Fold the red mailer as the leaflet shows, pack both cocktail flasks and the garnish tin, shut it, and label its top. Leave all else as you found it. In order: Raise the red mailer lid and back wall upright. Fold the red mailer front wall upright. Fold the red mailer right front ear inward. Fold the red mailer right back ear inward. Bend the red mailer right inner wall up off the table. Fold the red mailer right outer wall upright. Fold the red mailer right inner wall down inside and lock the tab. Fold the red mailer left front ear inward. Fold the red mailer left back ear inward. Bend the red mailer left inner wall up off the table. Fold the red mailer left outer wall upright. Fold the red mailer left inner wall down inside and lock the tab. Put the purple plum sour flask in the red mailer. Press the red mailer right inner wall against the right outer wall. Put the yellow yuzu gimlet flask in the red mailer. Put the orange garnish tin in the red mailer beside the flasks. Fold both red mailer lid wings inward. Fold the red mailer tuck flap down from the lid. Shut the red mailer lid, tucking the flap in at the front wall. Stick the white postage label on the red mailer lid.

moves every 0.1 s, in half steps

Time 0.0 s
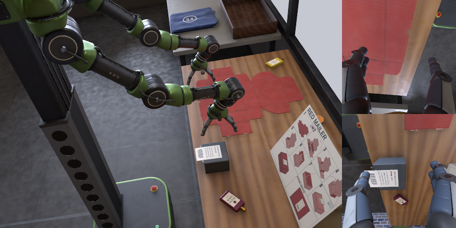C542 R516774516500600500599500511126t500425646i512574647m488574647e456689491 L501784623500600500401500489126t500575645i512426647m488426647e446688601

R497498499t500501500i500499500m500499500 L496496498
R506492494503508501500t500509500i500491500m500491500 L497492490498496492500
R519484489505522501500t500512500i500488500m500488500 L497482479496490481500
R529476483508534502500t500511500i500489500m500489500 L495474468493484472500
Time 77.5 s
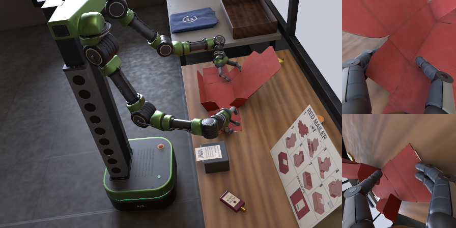C542 R536799554538577552455564438072t500455645i512543646m488543646e428769550 L550803654555543428417517447074t500546646i512454647m488455646e452758686

L482500446498512497500
Ri500512500 L479500452499512494500i500502500
L475502457502512492500i500504500m500502501
Rm500509501 L468506465504512491500i500507501m500503501
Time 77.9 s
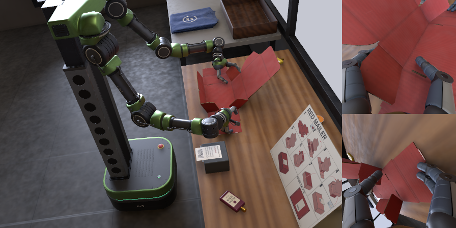C542 R536799553538577551455563437075t500455645i512547646m488547646e428768550 L546802647552541425415521452077t500546646i512450646m488454647e450760683

L463506476506510490500i500509501
Ri500508501m500508501 L462506487506508487500i500510501m500503500
Rm500508501 L463506492506506487500i500511501
R495504503i500507501 L471510494506504490500i500511502
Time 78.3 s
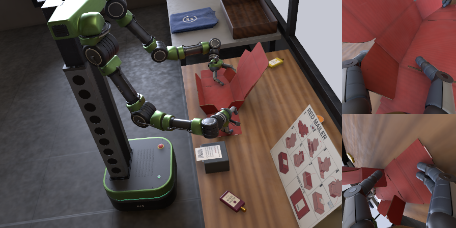C542 R536799553538577551455563437074t500455645i512546647m488545647e428768550 L540802645552540424415530457074t500546646i512453646m488457647e443764681

R493486500 L481520495i500511502
R485474483503502501500m500508500 L491522496
R476472459502508499500i500504500m500504500 L495518496i500509501
R473480451502510499500i500495499m500496499 L496514498m500499500
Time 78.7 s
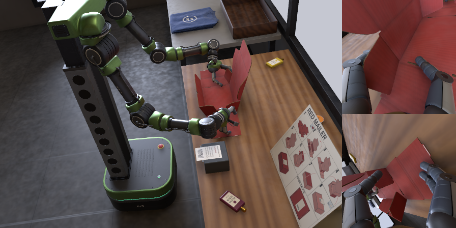C542 R533795549539577551453564439081t500455645i512553647m488553648e427769549 L539803645552540424415532458071t500545646i512457647m488457647e441765681

R481490467i500492499m500493499
Rm500493499 Li500506500
Rm500495500
Li500505500
hold
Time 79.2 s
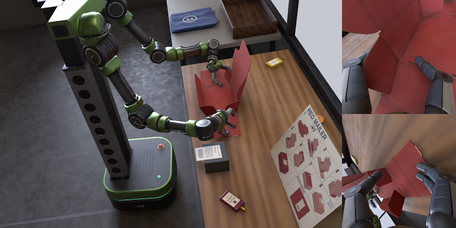C542 R531794546540577550452564440073t500455645i512545646m488544647e425769549 L539803645552540424415531458071t500545646i512457647m488456647e441765681

Li500503501
Lm500499500
R499498498 Lt500501500
Li500503501
Li500503500
hold
Lt500502499
hold
R498502497
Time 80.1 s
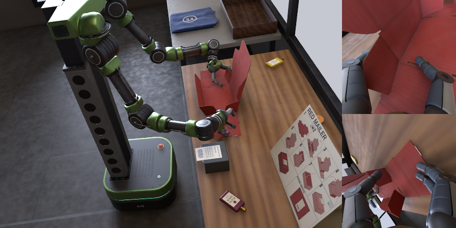C542 R531794546540577550452564440073t500455645i512545646m488544647e425769549 L539803645552540424415531458072t500545645i512456646m488455647e441765681

R492510475500498500500 L496512498501500497500t500502500
R487522454 L495512499502500492500
R488530456500498500500 L494510497502500487500m500501500
R491534473 L495510499502500487500
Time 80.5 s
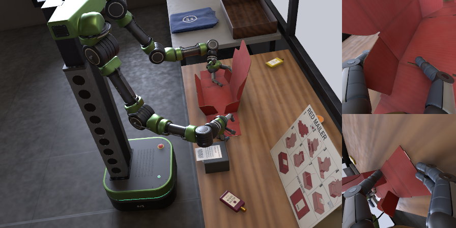C542 R530798539540577551453564440073t500455645i512545646m488544647e426769546 L539803645554537424416535458071t500544645i512456647m488455647e439765681

R495524496 L495510499502498487500
R498512508 L496508500502498487500t500503501
R497504515 L497510499501498490500t500504501
R498502517m500502500 Li500501500
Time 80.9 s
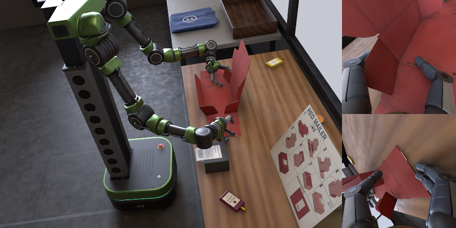C542 R529800540539577551453564439072t500455645i512543646m488543647e426769546 L538802645556534424419540458069t500544645i512458647m488456647e437766680

R499502514 Lt500505501
R499500510
R499494510 Lt500506501i500499500
R498488508m500501500
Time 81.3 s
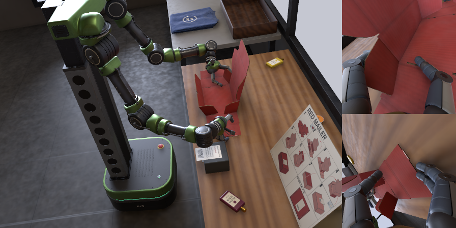C542 R529799541539577550453564439074t500455645i512544646m488547646e425769547 L538802645556533424419540458070t500544646i512458647m488456647e437766680

R499488503 Li500499500
R500494493m500498500 Lt500507500i500499500
R500506488m500497500 Li500499500
R500516488m500497500 Lt500507500i500499500
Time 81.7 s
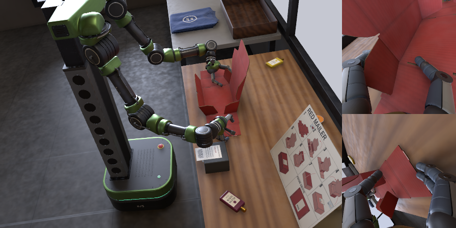C542 R529799540539577551453564439073t500455645i512544646m488545646e426769546 L538802645556533424419540458071t500544646i512456647m488456647e437766680

R499514498 Lt500507500
R500508507m500499500 Lt500508500
R498504513
R499502514
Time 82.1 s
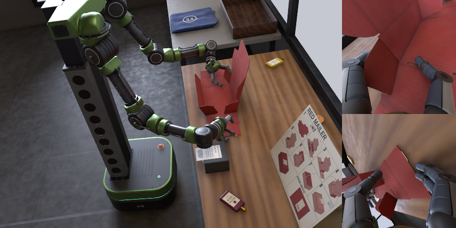C542 R529800540539577550453564439072t500455645i512543646m488543646e425769547 L538802645556533424419540458071t500544646i512456647m488456647e437766680

Rm500501501 Li500499500
R499502510503500501500m500501501 Lt500509500
R499494505510500501500
R499484505519500501500
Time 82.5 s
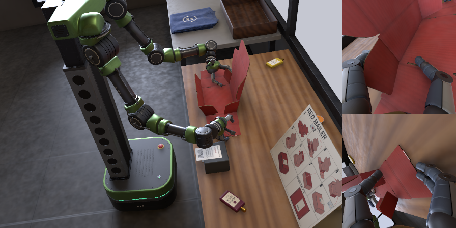C542 R529799541539576552453565441074t500455645i512544646m488547647e426769547 L538802645556533424419540458072t500544646i512455647m488456647e437766681

R499472505523500500500
R500462507526500501500m500496500 Lt500510500i500501500
R497448515521500500500m500492500
R496438525515498498500m500490500
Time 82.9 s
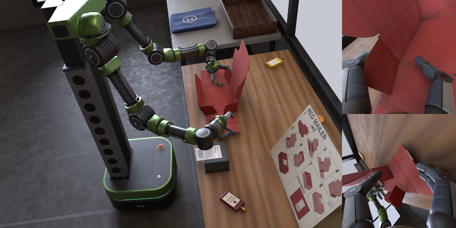C542 R529792542539569562453572449077t500455645i512544646m488552646e427768545 L538802645556533424419540458072t500544646i512455647m488456647e437766681

R495432535509498495500m500487500
R496432544506496494500m500487500
R495434554502494492500m500487501
R495440563498492489500m500488501 Lt500510499
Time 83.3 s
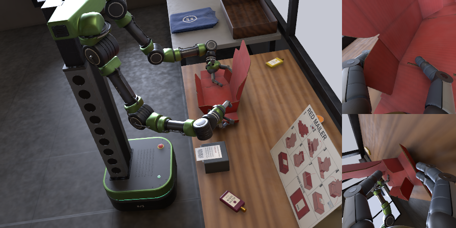C542 R528780549539566564458575449072t500455645i512544646m488543646e425769547 L538802645556533424419540458072t500545646i512455647m488456647e437766680

R495444570497490488500
R494448573496490489500
R492460577493488488500m500497500 Lt500510500
R489476580489486485500m500499500
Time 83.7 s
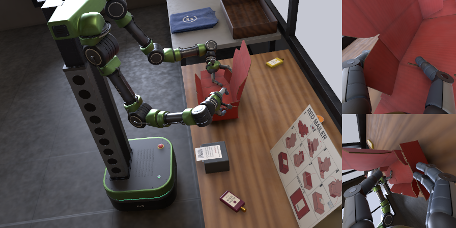C542 R527771562540566564467575443070t500455645i512544646m488538647e424770551 L539802645556533424419540457072t500545645i512455647m488456647e437766680

R487494582485484483500 Lt500510500
R487510577483482482500m500502500
R488532563481478483500m500503500
R490548550479476487500m500503500
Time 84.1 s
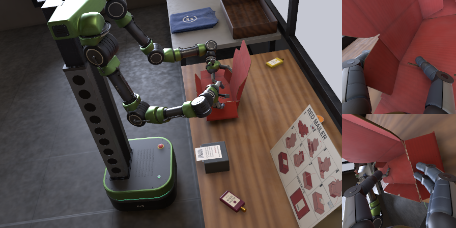C542 R525774575539569560482570431071t500455645i512544646m488540647e421771555 L539802645556533424419540457073t500545645i512456647m488456647e437766680

R493562536477478497500m500503500 Lt500510500i500501500
R498566529480480509500m500503500
R504564523484482523500m500504500
R508556521486486531500
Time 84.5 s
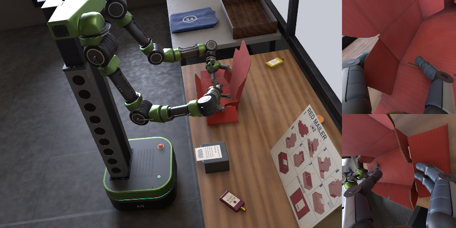C542 R525786580527579556487560421072t500455645i512544646m488542646e425770556 L539802645556533424419540457072t500545645i512456647m488456647e437766680

R506538515492492526500m500504500
hold
hold
Rm500504500 L496512498
R499500498500500500500
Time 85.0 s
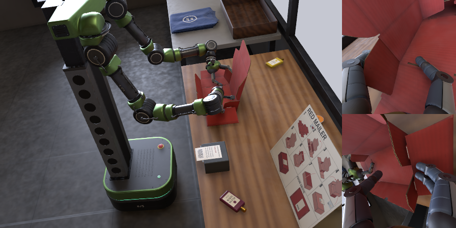C542 R525789581518582554484557419073t500455645i512544646m488544646e429769556 L539802645556533424419540457072t500545646i512456647m488456647e437766680

R497496495499498498500t500496500i500504500m500507500
R483478475500490488500t500488500i500512500m500517500
R466460450503482477500t500484500i500516500m500523499
R459456429504478475500m500522498
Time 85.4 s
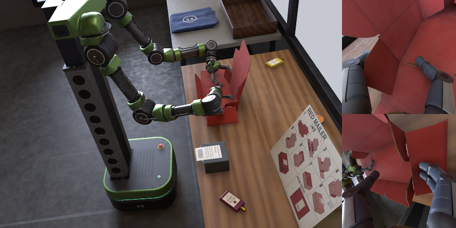C542 R523786578521581555492558419094t500445645i512554647m488558647e428769555 L539802645556533424419540457072t500545646i512456647m488456647e437766680

R461466421505478476500t500493500m500515498
R475502422505484488500m500507499
R492538431504490500500m500494501 Li500500501
R501566458509496507500m500490501 Li500500501
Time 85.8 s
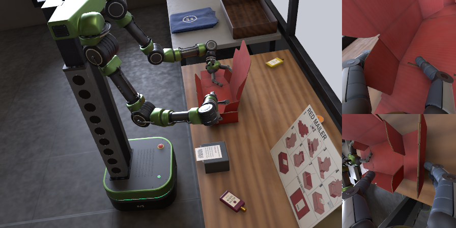C542 R518785564522577560506560420111t500438645i512560646m488571645e429768550 L539802645556533424419540457072t500545646i512456647m488456647e437766680

R504572486512498509500m500490501 Li500499500
R502558515515498510500 Li500500499
R500534532514498508500 Li500501499
R498508540513496502500m500499501
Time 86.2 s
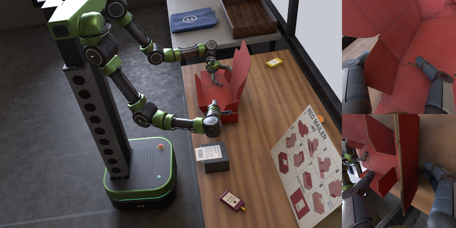C542 R518795564517573567503567426106t500438645i512560646m488562646e430768549 L539802645556533424419540457073t500545646i512455646m488456647e437766680

R496488541511496498500
R494468541512496493500
R490454543515494489500m500496501
R488450547520492486500i500493502m500490502
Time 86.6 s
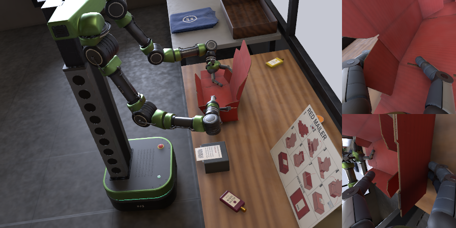C542 R517791570518568571507571430115t500438645i512569644m488570644e429768551 L539802645556533424419540458072t500545646i512456646m488456647e437766680

R488450551523488484500i500490503m500487503
R488458558529486486500i500487503m500485503 Lt500511499i500501501
R489464557529484486500i500487503m500488502
R492474537520488491500i500491502 Lt500510499
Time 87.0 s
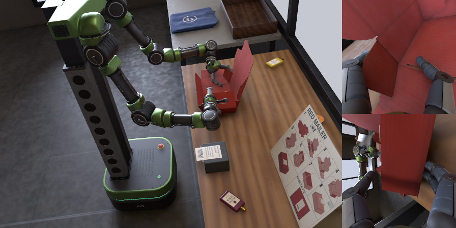C542 R516783580517556581519579442105t500438645i512560646m488559646e428769553 L539802645557533424419540457074t500546645i512454647m488456647e437767680

hold
Rm500496501
Rm500497501 Lt500509500i500503500
Ri500497501m500498501
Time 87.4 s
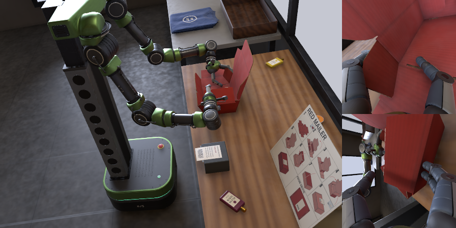C542 R515781582516552584522581446103t500438645i512558647m488557647e428769553 L539802645557533424419540457074t500546645i512455647m488456647e437767680

Rt500505500i500499500m500498500 Li500504500
R500500504502496499500t500513500i500501499m500501499 L493514500503494498500t500508500
R501502506503494501500i500502499 L491512501504488495500
R501504506t500512500m500501500 L489512502505482493500
R499506503t500512500 L489512502504482491500
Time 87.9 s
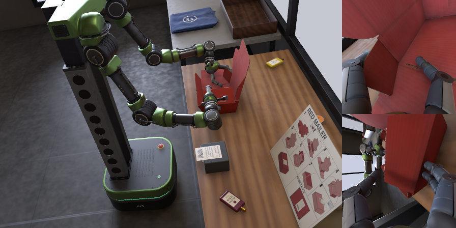C542 R515781583514551585523582447093t500450645i512560646m488559646e429769553 L538802645561532428422542453072t500546646i512457647m488456647e433768680

R501508502t500512500 L490512503502480492500
Rt500502500i500495501m500495501 L490512503502480492500
R503506501t500500501i500494501m500493501 L492512502505480493500
R502506499t500502500i500490501m500490501 L492510502505480493500
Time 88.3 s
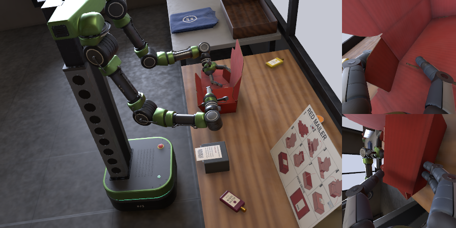C542 R515782583514551585523582447083t500458646i512559646m488558647e430768553 L537802646570530435430545445072t500546646i512457647m488456647e425771678

R502508499m500492500 L492510502505480493500i500500501
Rm500493500 L492510502505482493500
R500506500t500504499i500494500m500493500 L494512501505486493500
R502506499t500504499i500494500m500493500 Lt500507499
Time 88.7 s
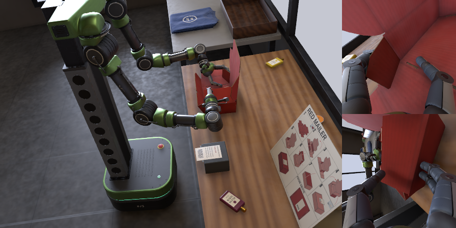C542 R516783582514551585523582447074t500461645i512553647m488552647e430768553 L536801647576528442436547439073t500546646i512456647m488456647e419772677

R502506499t500504500i500494500 Li500500499
R502506499t500504500i500494500m500493500
R502506499t500504500i500494500m500494500 Lt500507500
R502506499t500504500i500494500m500494500
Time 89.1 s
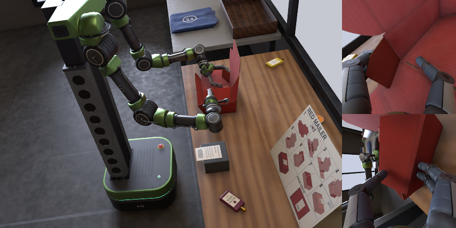C542 R516785582514551585523582447064t500467645i512548647m488547647e431768553 L536801647578527443438548438073t500546645i512455647m488456647e418773677

R502506499t500504500i500494500m500494500
R500506500t500504500i500494500m500494500 Li500501500
R499504503496500498500t500504500i500494500m500494500 Lt500506501
R500502504491502496500t500504500i500494500m500494500
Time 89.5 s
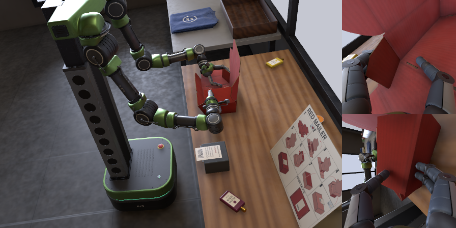C542 R516786581514552584523581447054t500471645i512543646m488542647e431768552 L536801647578527443438548438073t500546645i512455647m488456647e418773677

R499502510484504496500t500492501i500491500m500492500
R500504512476508495500i500491500m500492500
R499504514466510494500i500491500m500492500
R499506514462512494500i500492500 Lt500506500
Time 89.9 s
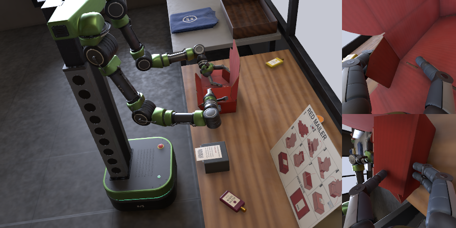C542 R516787583519562576523572435055t500464646i512536647m488536647e428769554 L536801647578527443438548438073t500546646i512455647m488456647e418773677

R498506513466510494500m500495500
R499506510475508496500i500500499m500500499 Li500502500
R500504507485506497500i500502500m500502500
R500504504t500500499i500503500m500503500
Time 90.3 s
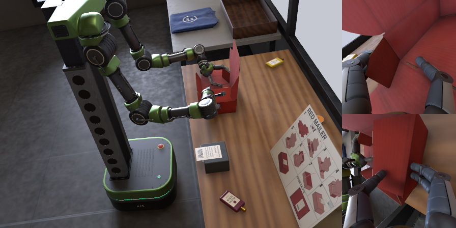C542 R516788584525574563521559422053t500463646i512533646m488533646e424771557 L536801647578527443438548438073t500546646i512456646m488456647e418773677

hold
Ri500502500
hold
L502508503
Rt500500501 L511492510
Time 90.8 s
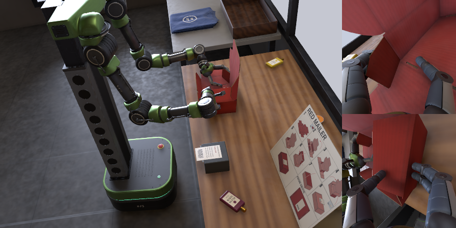C542 R516788584525574562521558422056t500463645i512536646m488535647e424771557 L536801647578527443438548438073t500546646i512456646m488456647e418773677

L517474520t500505499
Rt500501501 L518456531t500502499
L508444542t500492500i500504500m500504500
Rt500503500 L482444557t500485500i500508500m500509500
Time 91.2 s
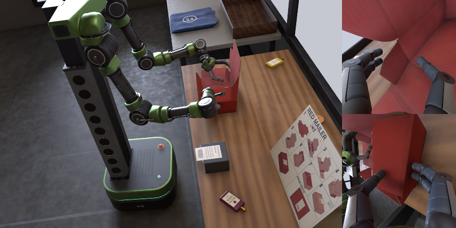C542 R517788584525574562521558422057t500462646i512536646m488535647e424771557 L538794653578528444438549439071t500547645i512458647m488457647e421772678

L460450565501496502500t500482499i500510499m500511499
Rt500503500 L450460553498486508500t500502500i500496500m500497500
L453470527495474515500m500493500
L463482501492464518500
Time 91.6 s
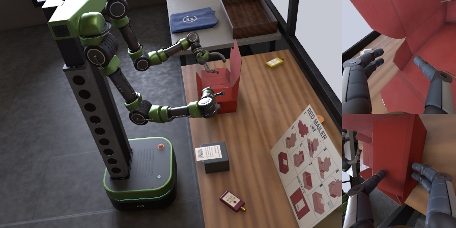C542 R517788584525574562521558422056t500463646i512536646m488535647e423771557 L530787661582532452442545432068t500543645i512458647m488458647e414773678

L472488484492460521500
Rt500503500 L477492476492460521500
L479494475492460521500
L479494475492460521500
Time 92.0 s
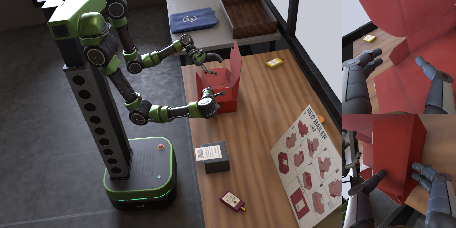C542 R517788584525574562521558422056t500463646i512536646m488535647e423771557 L527786657586541472456534417072t500545645i512456647m488456646e404774675

L479494475492460521500
Rt500503499 L479494475492460521500
L479496475492460521500
L480494474492460521500
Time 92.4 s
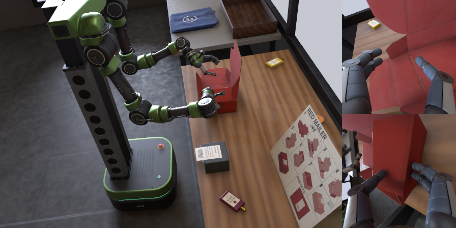C542 R517788584525574562521558422056t500463645i512536646m488535647e423771557 L523786654585552491475525406072t500545645i512456647m488456646e397775674

L481494476492460521500
Rt500503500 L481492476492460521500
L481494476493460523500
L481494476493460523500
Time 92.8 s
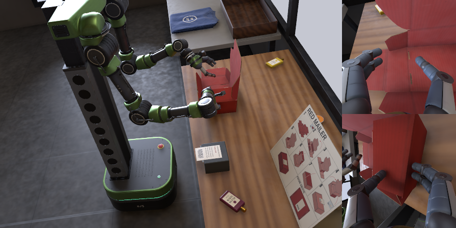C542 R517788584525574562521558422055t500463645i512536646m488535647e424771557 L520785650578562507494519402072t500545645i512456647m488456646e397775674

L481494476492460521500
L481494476492460521500
L481494476492460521500
L481494476493460523500
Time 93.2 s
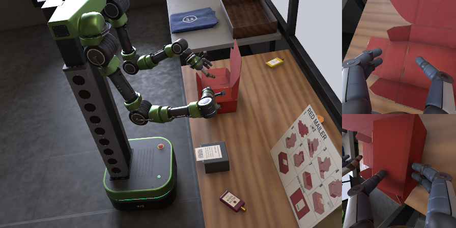C542 R517788584525574562521558422055t500463645i512536646m488535647e424771557 L516784646563574523519514403072t500545645i512456647m488456646e401775673

L481494476493460523500
L484494477493460523500
L484494477492460521500
L482494478490460522500
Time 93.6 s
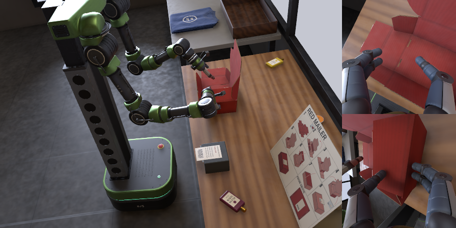C542 R517788584525574562521558422055t500463645i512536646m488535647e424771557 L513784641545583533540514410072t500545645i512456647m488456646e409774670

L482496478490460522500
L482496478493460523500
L483494480493460523500
L483494480493460523500
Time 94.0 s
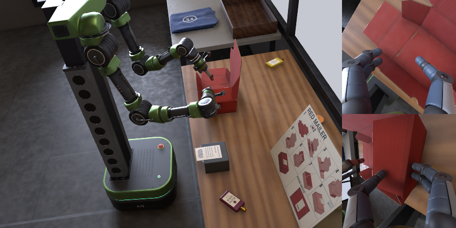C542 R517788584525574562521558422056t500463645i512536646m488535647e423771557 L510783638524590537560517422072t500545645i512456647m488456646e417772665

L483494480492460521500
Rt500503501 L481496479493460523500
L476498475492460521500
L458502464494468517500
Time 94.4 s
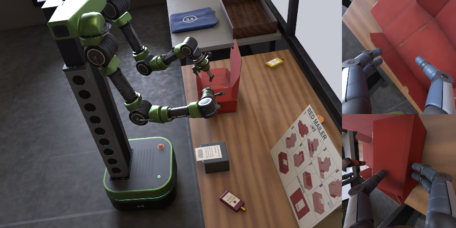C542 R517788584525574562521559422056t500463646i512536646m488535647e423771557 L506783633502593536575522438072t500545645i512456647m488456646e425770660

Rt500503500 L442508457496476514500
L447508464498486508500
Rt500503499 L467506480
L487502494
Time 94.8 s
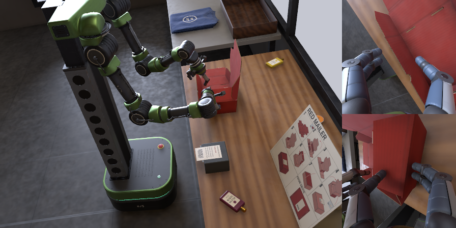C542 R517788584525574562521559422055t500463646i512536646m488535647e423771557 L498784627495594535579525444072t500545645i512456647m488456646e424770659

Rt500503499
hold
hold
L492522502
L489548504
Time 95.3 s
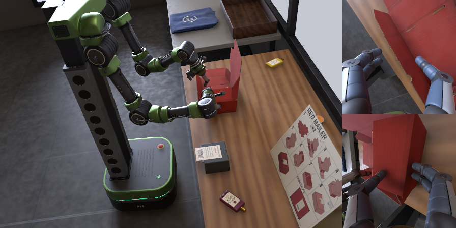C542 R517788584525574562521559422055t500463645i512536646m488535647e423771557 L497787627495594535579525444072t500545645i512456647m488456646e423770659

L491566505
L501568502
L510562501
L517552502
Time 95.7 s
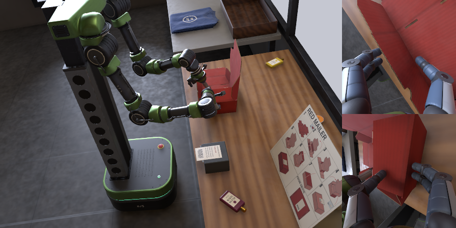C542 R517788584525574562521558422055t500463645i512536646m488535647e423771557 L498798628495594535579525444072t500545645i512456647m488456646e419772662

L517540502
L517530502
L510524501
L504522502
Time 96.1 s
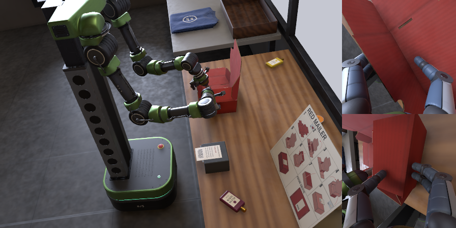C542 R516788584525574562521558422055t500464645i512536646m488535647e423771557 L501803627496594534579524443068t500542645i512456647m488456646e419772662

Rt500502500 L500520504501504506500
L501516506504508511500t500506501
L502514508507514517500t500507501
Rt500501500 L503512510509520520500t500509501
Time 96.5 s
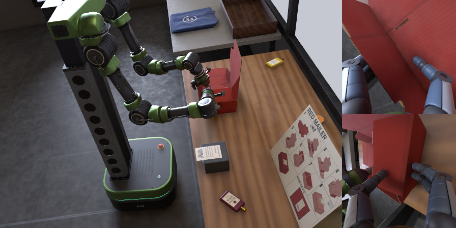C542 R516788584525574562521558422054t500465645i512536646m488535647e424771557 L502803627494594535574527439066t500539644i512456646m488456646e421771661

L504512511510524522500t500510501
L504510511511528523500t500512501
Rt500499500 L505512513511528523500t500513502
L507512512510526522500t500514502
